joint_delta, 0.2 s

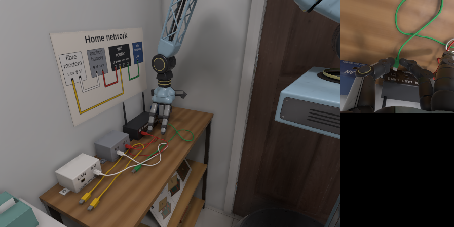R joints -12 48 1 109 -3 21 -100, 668 140 48, 2 0 -100, -43 90 -1, 9, tips 0 -18 175, 30 115 165, 0 14 177, -30 115 164. Torso joints 553. Camera 54 731 483, 63 -65 -43, -72 -69 -2

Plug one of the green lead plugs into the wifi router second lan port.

R500500500500500500500491t500514494i500503497m500479490r500504497
